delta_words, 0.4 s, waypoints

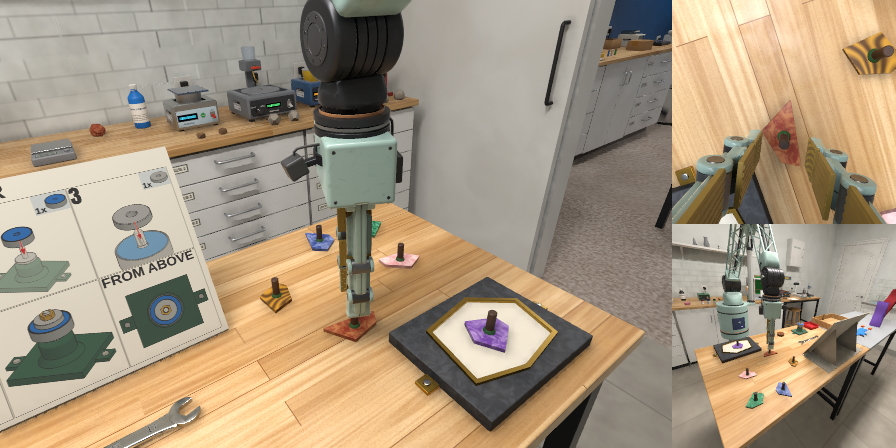R 14 368 471, 0 100 0, -15 0 99, 49. Camera 446, -2 48 88, 100 3 0

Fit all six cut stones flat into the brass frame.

R down 36 tipaway 0 close 18
